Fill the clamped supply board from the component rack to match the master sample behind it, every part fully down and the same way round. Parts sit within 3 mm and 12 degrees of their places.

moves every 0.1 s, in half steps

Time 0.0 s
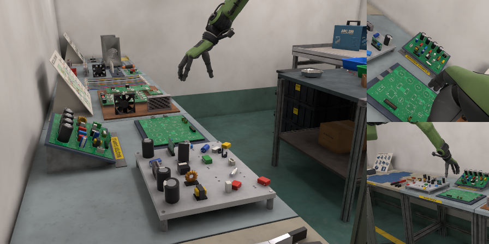C519 R516562565501600500407501463096t515488623i521606624m504606625r487607622e584458576

hold
Rm500498500
Ri498500500m500481499r500489501
Ri496500500m500456485r500458494
Ri495500500m502445462r502437467
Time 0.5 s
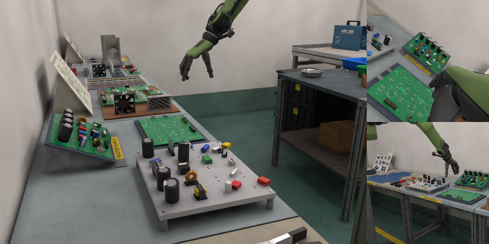C519 R516562565501600500407501463086t515488623i518605624m504572617r487577620e584458576

Rm502459456r503449447
Ri498500500m502482469r502478457
Rr501496479
Rm500499494r500499493
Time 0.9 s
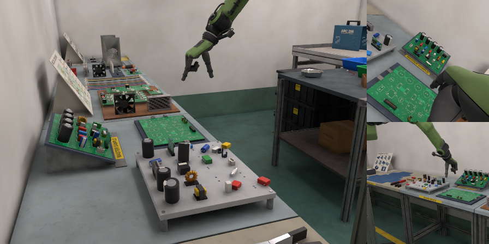C519 R515562565501600500407501463072t515488623i516605624m506543579r490540570e584458576

Rm500500495r500500495
R498500500
R493498507503502504500
R483494517506504509500
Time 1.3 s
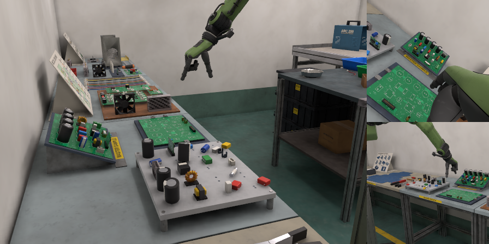C519 R514562566499600502407500464072t515488623i516605624m506544574r490540566e584459576

R473490531509508517500
R467488543512512520500
R461488554516516523500
R459488562521520527500
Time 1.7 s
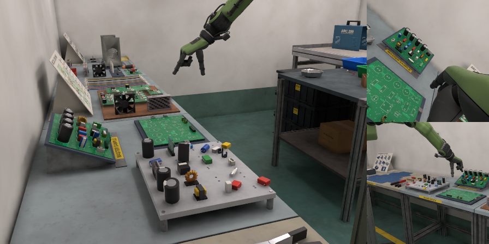C519 R506559576485598512405489472072t515488623i515605624m506543574r490540566e588463577

R460492568521524527500
R466496571523528524500
R472504568524532520500
R479516561523534514500
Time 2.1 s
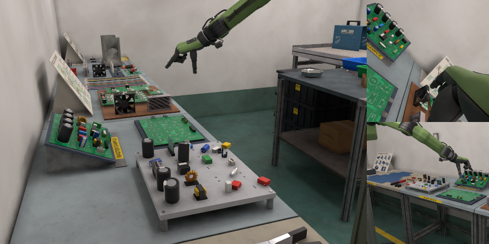C519 R499559592475591532403477489072t515488623i515606624m506543574r490540566e594476576

R486528547520536509500
R491540530517536503500
R494548511511532496500
R494554491508530490500
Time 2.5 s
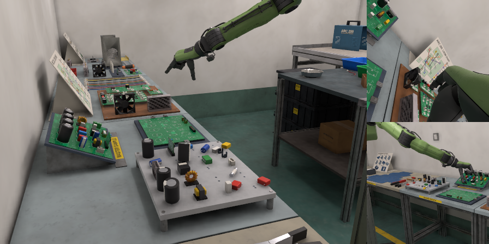C519 R499568598484587546403477510072t515488623i515605624m506543574r490540566e595493568

R493556471505526485500
R492554455501520482500
R492550445499516482500
R491544439497512482500
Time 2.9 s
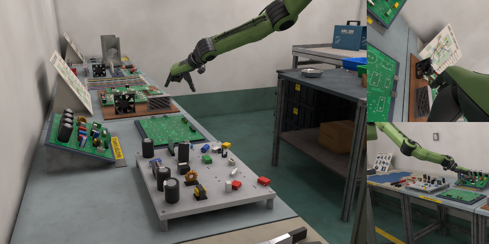C519 R498579588502588547404489524072t515488623i515606624m506543574r490540566e589507555

R493536438495508483500
R492528443495504485500
R493520452496502489500
R496512466497502492500
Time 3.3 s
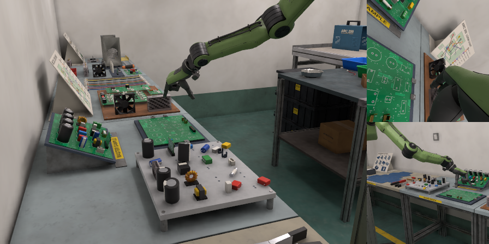C519 R497585577512589544404500527072t515488623i515606624m506543574r490540566e583513546

R499506484
R499502494500500498500
hold
hold
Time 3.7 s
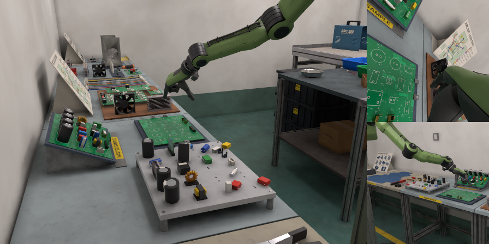C519 R497585576514589544404502527072t515488623i515605624m506543574r490540566e582513544

R488500492497502505500
R476502482491506508500
R464506472486510511500
R459508467482512513500
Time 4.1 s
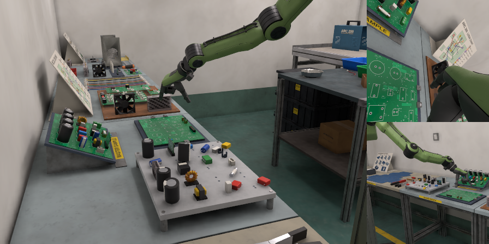C519 R491586571511593536405498532072t515488623i515606624m506543574r490540566e579513541

R454508462481512516500
R453508456479512516500
R453502452479512516500
R454500447479512516500
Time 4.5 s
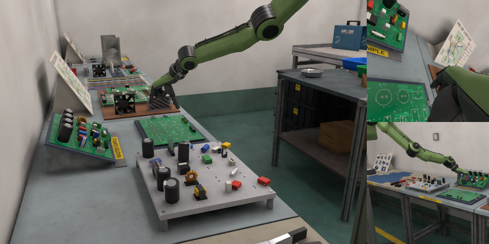C519 R481588561502598521409493541072t515488623i515606624m506543574r490540566e571513533

R456498447479512516500
R457498443479510516500
R455494443479510516500
R452492440478510514500
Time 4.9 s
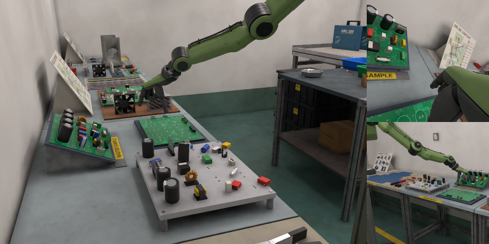C519 R471587549492600506414490549072t515488623i515606624m506543574r490540566e564511526

R452488440478510512500
R456486435478508512500
R460486438480508512500
R465486439480506512500
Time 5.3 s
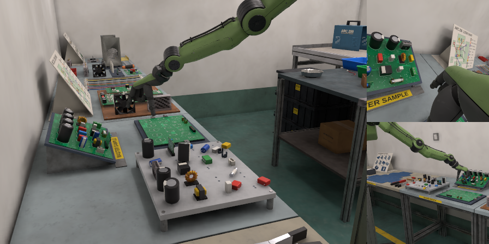C519 R462584535484598491418491556072t515488623i515606624m506543574r490540566e557507519

R468484449484506511500
R473486454485504509500
R480488467489504506500
R486492478492502503500
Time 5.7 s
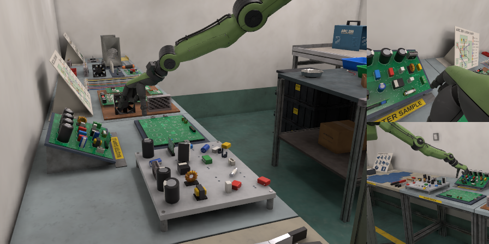C519 R456582527478596483420492560072t515488623i515606624m506543574r490540566e553504514

hold
R497498496498500500500
hold
R500500498
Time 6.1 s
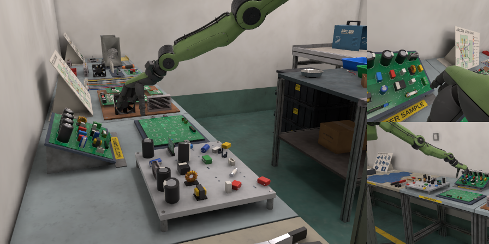C519 R456581526477596481420493560072t515488623i515606624m506543574r490540566e551503513

hold
hold
R508504509506498497500
R514508522509494494500
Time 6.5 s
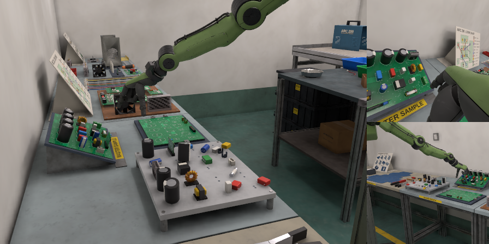C519 R457582527479596483419492559072t515488623i515606624m506543574r490540566e552503513

R524512532517490491500
R531510537521488490500
R538512540522486488500
R539510538522486488500
